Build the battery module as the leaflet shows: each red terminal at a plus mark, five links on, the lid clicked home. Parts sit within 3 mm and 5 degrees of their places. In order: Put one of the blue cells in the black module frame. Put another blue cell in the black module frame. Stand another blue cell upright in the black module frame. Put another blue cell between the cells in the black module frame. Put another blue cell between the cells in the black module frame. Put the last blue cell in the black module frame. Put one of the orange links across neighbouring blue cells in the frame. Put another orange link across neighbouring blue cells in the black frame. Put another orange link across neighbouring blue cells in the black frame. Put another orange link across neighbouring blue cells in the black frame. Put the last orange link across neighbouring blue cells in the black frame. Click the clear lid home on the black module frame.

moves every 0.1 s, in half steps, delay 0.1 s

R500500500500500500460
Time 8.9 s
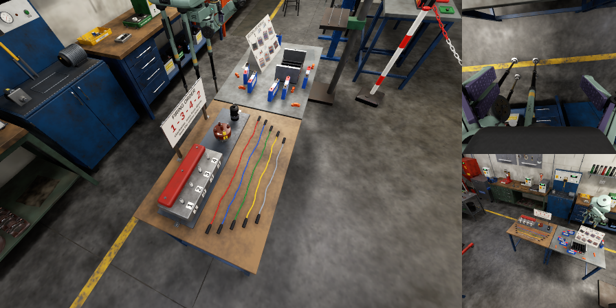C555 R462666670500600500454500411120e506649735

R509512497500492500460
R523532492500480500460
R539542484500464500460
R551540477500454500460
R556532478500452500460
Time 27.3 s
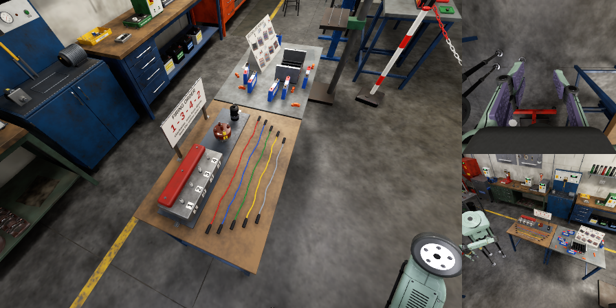C555 R693679216500600500593500464046e630651272

B539492527
B536492525
B533493522
B530493520
B526494518
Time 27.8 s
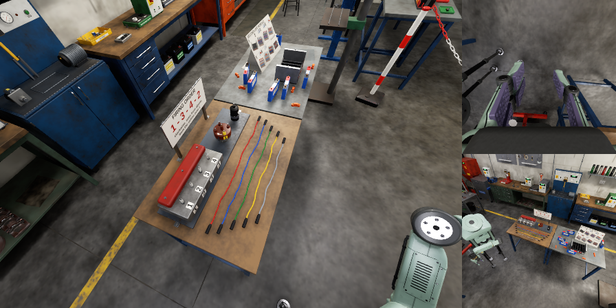C555 R705679238500600500596500472046e638651289

B523495517
B520496514
B517496512
B514497509
B511498507
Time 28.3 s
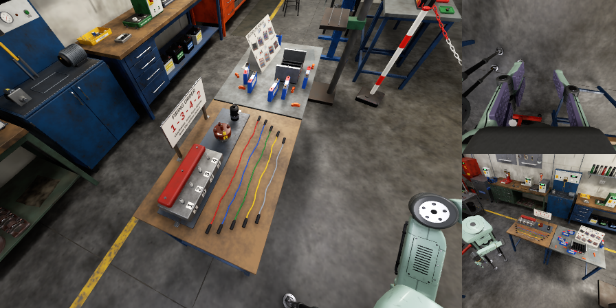C555 R713679254500600500598500479046e642651299

B507498505
hold
hold
hold
hold
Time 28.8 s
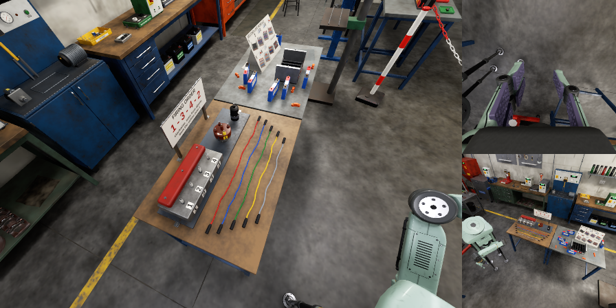C555 R715679258500600500598500481046e643651302

hold
hold
hold
B503500501
B509500504
B516500507
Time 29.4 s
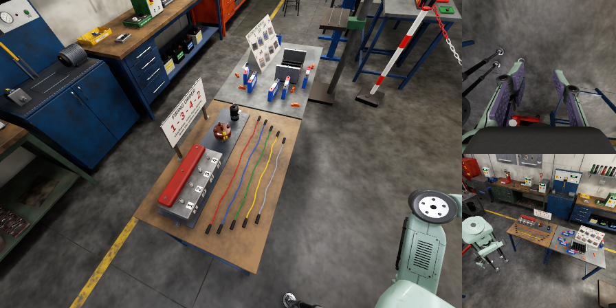C555 R714679258500600500598500481046e643651302

B523500509
B529500511
B535500514
B540500516
B545500518
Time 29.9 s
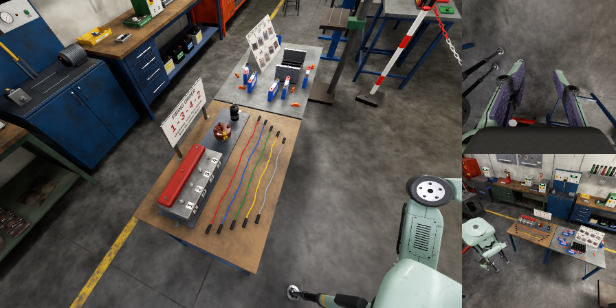C555 R720679273500600500599500484046e647651314

B551500520
B555500522
B559500524
B562501525
B567501527
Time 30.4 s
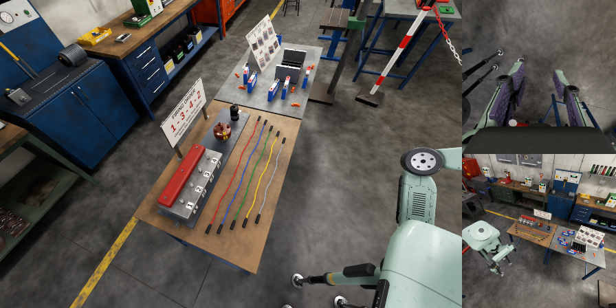C555 R732679308500600500600500493046e655651340

B568501527
B571501529
B572501529
B571501529
B573501529
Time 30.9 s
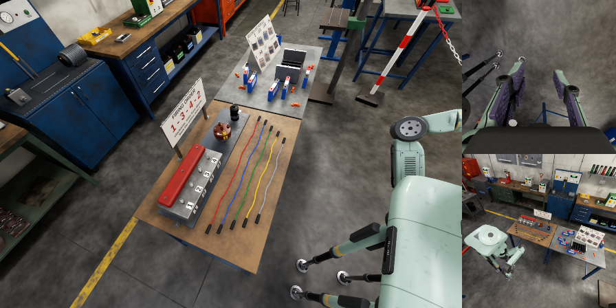C555 R742679348500600500600500503046e662651375

B572501529
B571501529
B569501528
B567500527
B564500525
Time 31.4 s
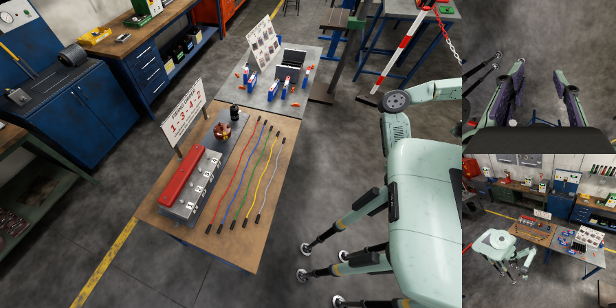C555 R747679394500600500599500514046e665651412

B559500524
B556501523
B553501521
B548500519
B542500517
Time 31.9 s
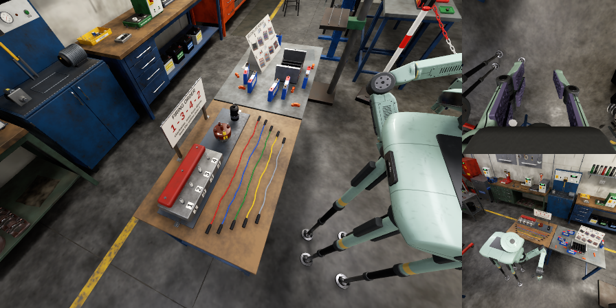C555 R748679436500600500597500523046e665651443

B536500515
B530500512
B524500510
B518500507
B512500505
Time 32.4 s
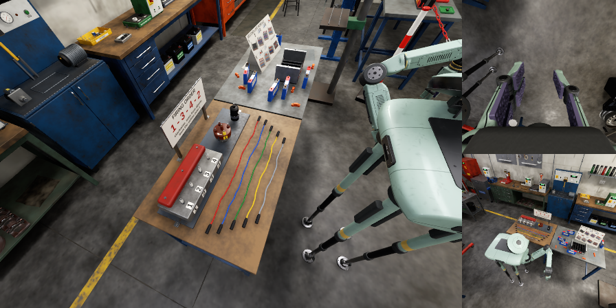C555 R747679455500600500596500528046e663651461

hold
B503498503
B505495508
B511492515
B516489523
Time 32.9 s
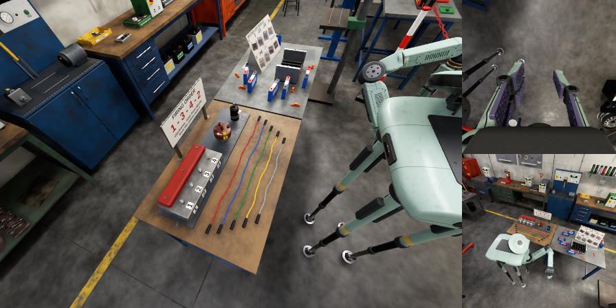C555 R747679460500600500595500530046e663651465

B522485530
B526481536
B531478542
B535476548
B539474553
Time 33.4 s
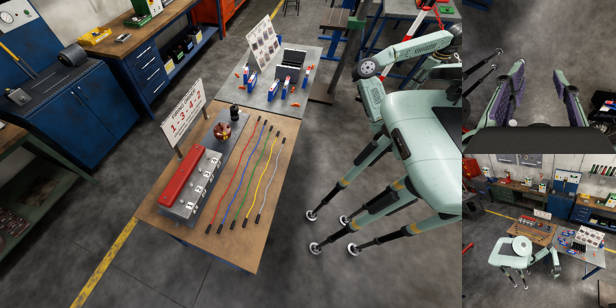C555 R742679479500600500591500541046e658651473

B543472560
B545470563
B550467569
B553465573
B555464576
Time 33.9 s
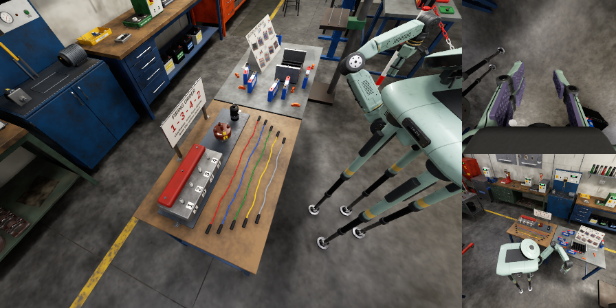C555 R726679515500600500578500563046e648651487

B557463578
B559463580
B559462581
B559462582
B559462582
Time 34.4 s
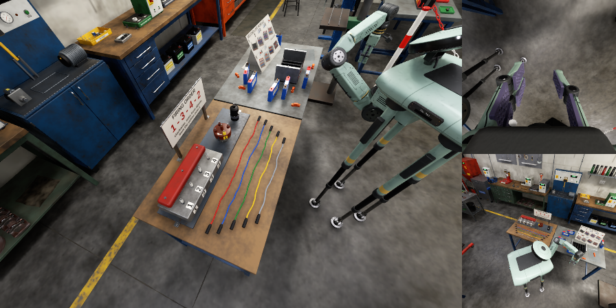C555 R695679551500600500555500583046e629651501

B558463579
B559462580
B557463577
B554465575
B553466573
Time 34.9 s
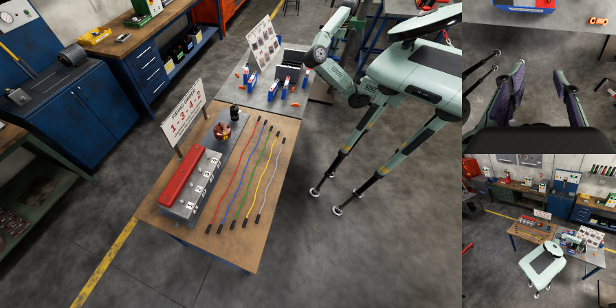C555 R656679577500600500528500596046e607651509

B549468568
B545470562
B543471559
B539474554
B534476548
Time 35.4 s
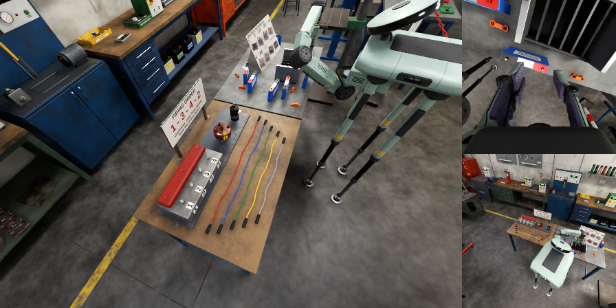C555 R618679588500600500504500600046e587651510

B529479542
B525482536
B520486528
B516489522
B511492516
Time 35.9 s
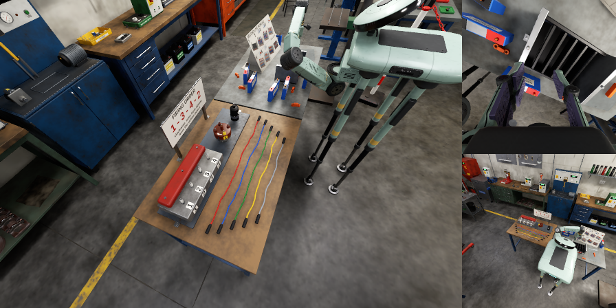C555 R596679590500600500490500599046e576651508

B506495509
hold
hold
hold
hold
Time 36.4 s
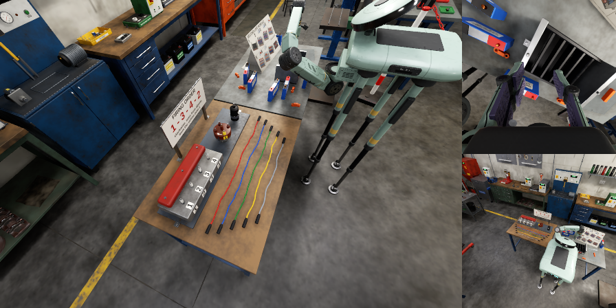C555 R593679590500600500487500599046e574651508

hold
R500492500e500492500
R500478500e500478500
R500470500e500470500
R500474500e500474500
R500490500
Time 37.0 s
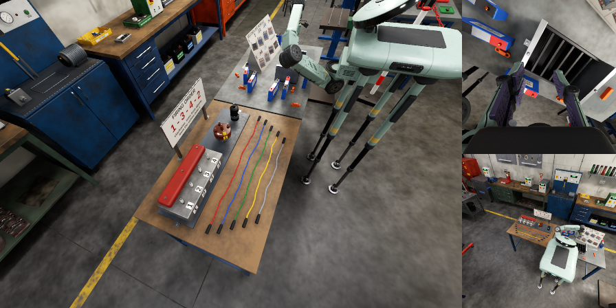C555 R593675590500600500487500599046e574647508

hold
hold
hold
R479520495500492500500
R452544490500482500500
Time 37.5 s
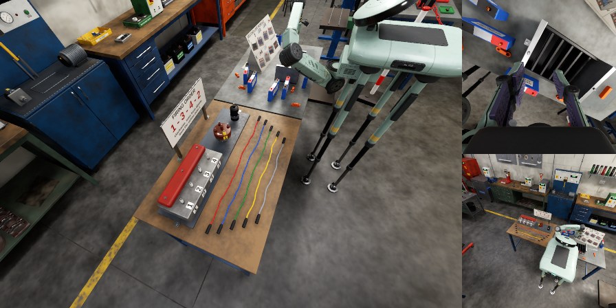C555 R593674590500600500487500599046e574646508

R424556485500468500500
R408556480500456500500
R396552476500446500500
R389544474501442502500
R385538475501438502500
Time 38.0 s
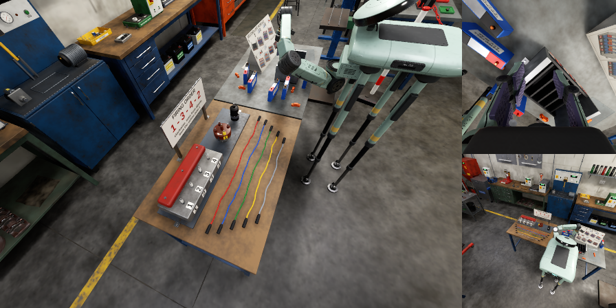C555 R575686586501600499461501592046e571652499

R385532475501438502500
R384530473501440502500
R394528476501448502500
R408528480501460502500
R422526483501470502500
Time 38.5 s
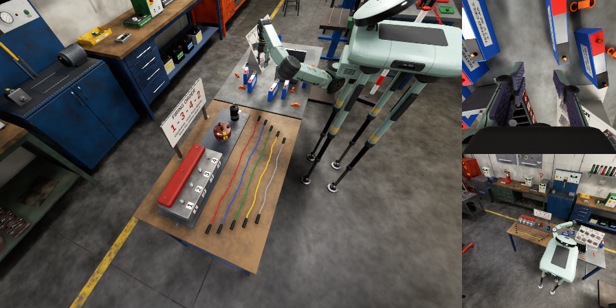C555 R544696578501600500418501557046e571656494

R443524490501480502500
R462522494501488502500
R482512498501494502500e500498500
R496502499
hold
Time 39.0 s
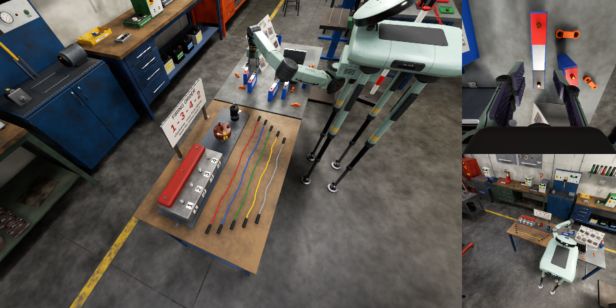C555 R528703574501600500407500537046e569659495

R500500500
R500504500
R502522499
R504542499
R502546499
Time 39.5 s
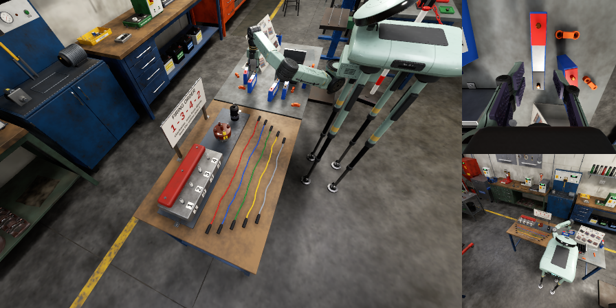C555 R528705574500600500407500537046e569659495

R500536500500500500491
R500526500
R500518500
R500510500
hold
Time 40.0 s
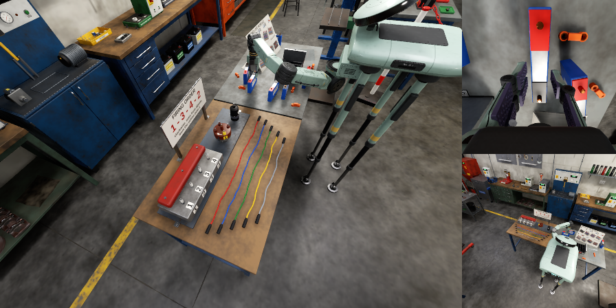C555 R528713574500600500407500537037e568663493

hold
R500500500500500500480
hold
hold
hold
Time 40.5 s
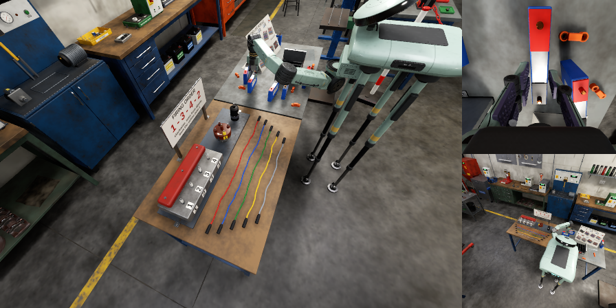C555 R528714574500600500407500537030e568663493

hold
hold
hold
hold
R504468501500494500500
R510436503500484500500
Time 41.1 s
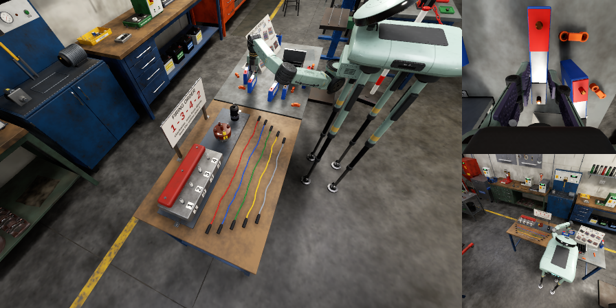C555 R528714574500600500407500537027e567663493

R526404508498468501500e511468513
R544388510498452501500e515462514
R562394514501440502500e520454510
R578404517501430502500e522456507
R591424518500426500500e514470510
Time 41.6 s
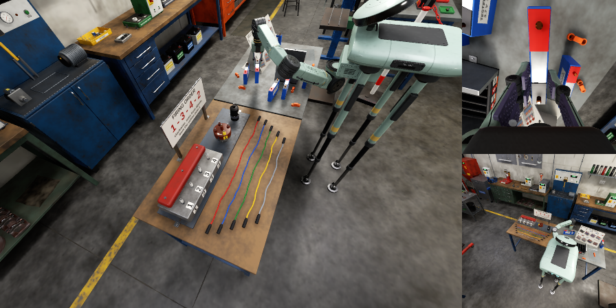C555 R535694576500600500400500508027e571654495

R599440522499424498500e508482512
R604454522497424499500e509480514
R611462524498422501500e510478516
R613474525500428500500e505484520
R611484524499436498500e497498527
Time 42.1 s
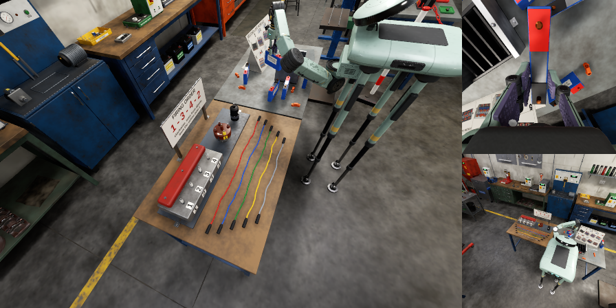C555 R564677583500600500424500435027e574647498

R595494521499450498500e494502530
R583502519499462498500e493504528
R562506514499474498500e490508525
R544506510499484498500e492506518
R521502505499492498500
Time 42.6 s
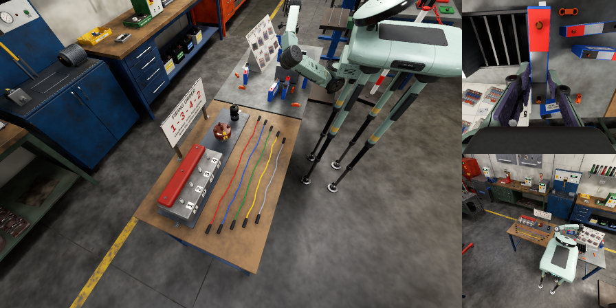C555 R587676588499600500458500409027e573647505

hold
hold
hold
R503512501
R505534502
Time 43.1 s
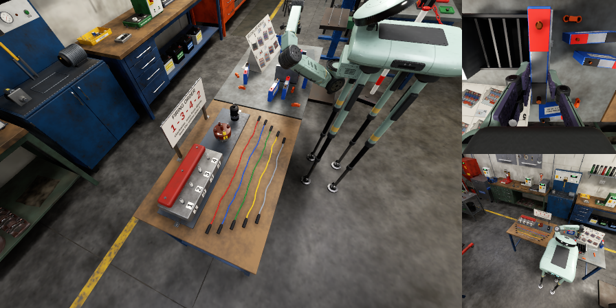C555 R591678589500600500463500407027e572647506

R504556501
R502568499
R499566498
R499554498
R501542497
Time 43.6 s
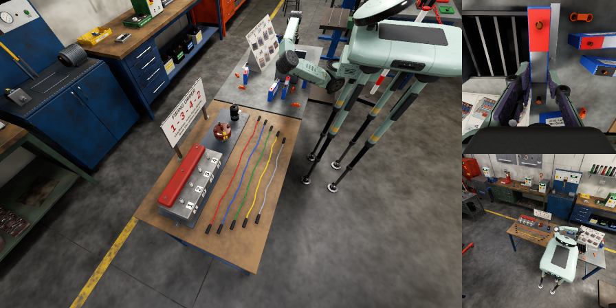C555 R591695589500600500463500407027e569653504

R499530496
R499518496
R501512496
R499504490
R497498484
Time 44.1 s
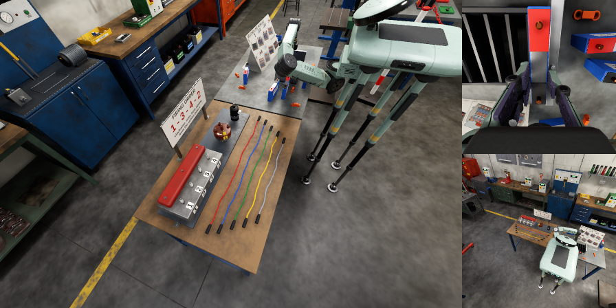C555 R591703589499600500462500407027e568657502

R493496479
R491500476496498499510
R490500472496500499507
R489500470494500500514
R491500476
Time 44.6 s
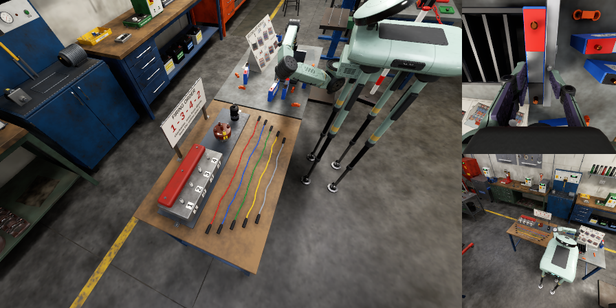C555 R590703587501600503462503407040e568658499

R491500476494498502506
R491498476
R492496477
Re501502496
hold
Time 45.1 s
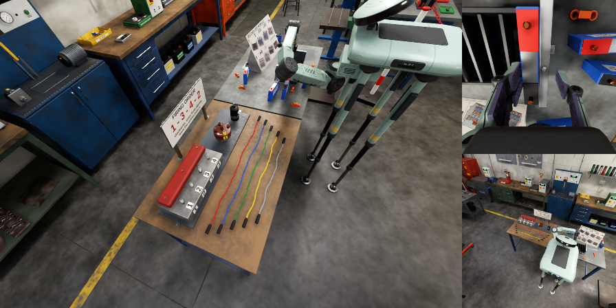C555 R590704586500600503463503407053e568659497

R493496479494500500504
hold
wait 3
R493504479
R493512479
R493522479
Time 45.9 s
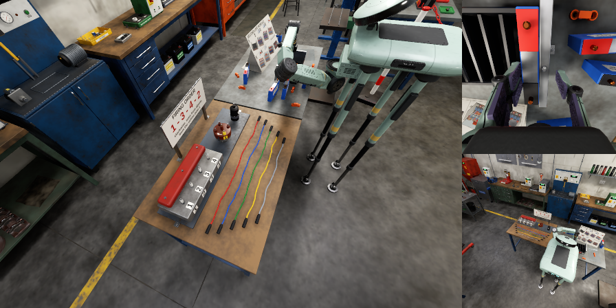C555 R590704586501600504462504407053e568660497

R493528479
R491528480
R491528480
R491524480
R491518482
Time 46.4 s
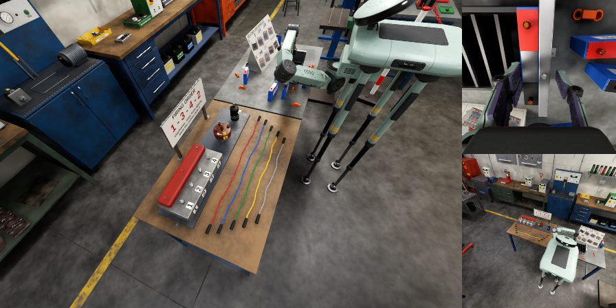C555 R590710586501600504462504407053e567662496

R497512492
R501506504
R503504501
R502502499
R499502498498500501510
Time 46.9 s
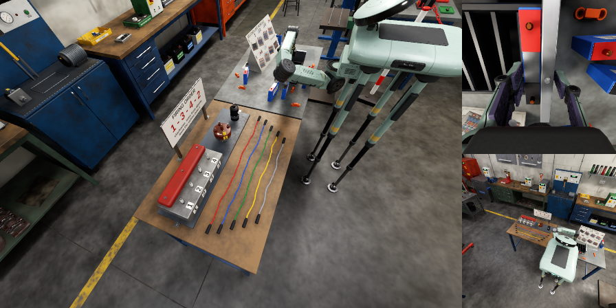C555 R590712586500600501463501407048e566662499

hold
hold
R500500500498500501494
hold
hold
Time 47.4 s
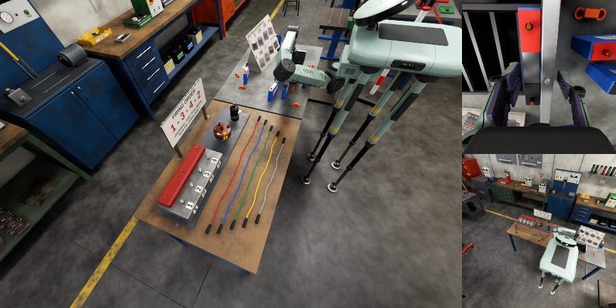C555 R590712586500600500462500407058e566662500

hold
hold
R500458500
R501422496500502500500
R498424477500520500500
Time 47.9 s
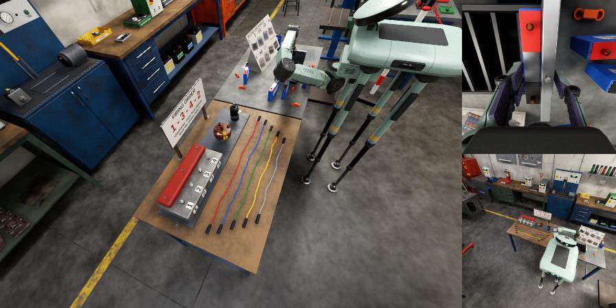C555 R590709586500600500462500407048e567660500

R494444460500542500497e499518473
R491466446500560500500
R492480437499568498500e498534454
R492490437498572501500e516506439
R493496439498572501500e522500437
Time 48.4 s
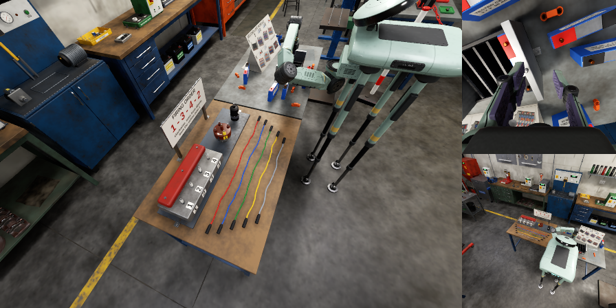C555 R589695577500600501433501426045e568664492

R494502441498572501500e525502438
R492506443500572500500e533498433
R492512443498572501500e536500434
R493516445498566501500e532510440
R493522451499556498500e533510444
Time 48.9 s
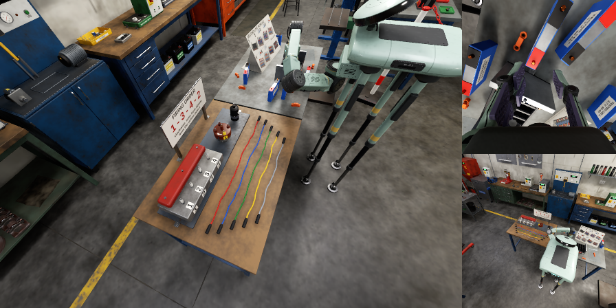C555 R587695561500600501401500484045e576664474

R496526459499546498500e533504450
R497528467498536501500e523512462
R496526478498526501500e515512471
R499516490500512500500e510504486
R501504496500504500500e506498494
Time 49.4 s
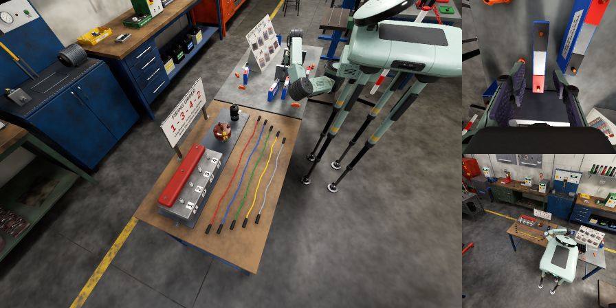C555 R586703549500600500405500531045e583667462

hold
hold
R498524501
R498548501500502500500
R498556501
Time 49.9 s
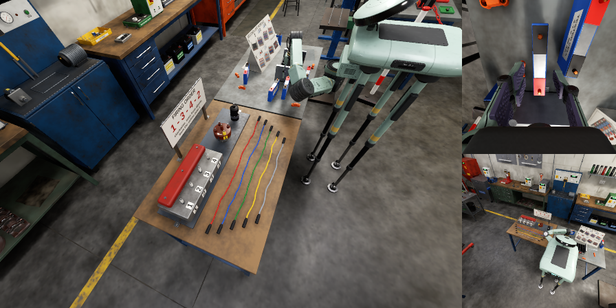C555 R586704548500600500405500532045e584668461

R500554500500500500492
R500540500500500500500
R500524500
hold
R500502500
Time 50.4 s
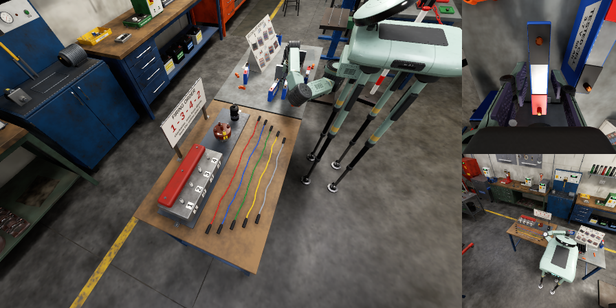C555 R586717548500600500406500533037e582674460

R500500500500500500480
hold
hold
hold
hold
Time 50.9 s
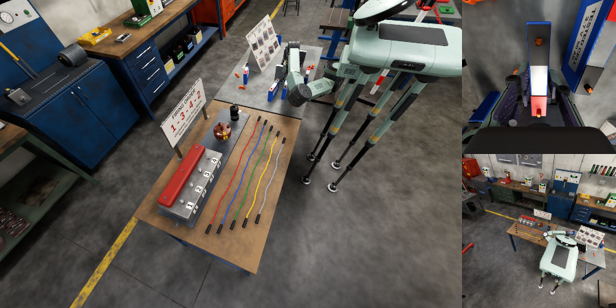C555 R586718548500600500406500533027e582674460

hold
hold
hold
R500466500500508500500
R500428500500516500500e512456504
R500392500501532502500e518436508
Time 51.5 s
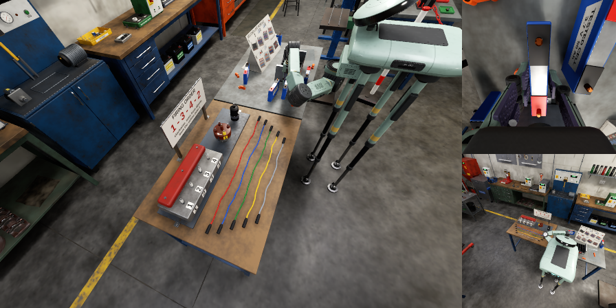C555 R586717548500600500406501534027e582673460

R501374504501548502500e502450523
R508374527500562500500e475460554
R515382554500572500500e456462586
R525410582500578500500e447466612
R531434604500582500500e447472631
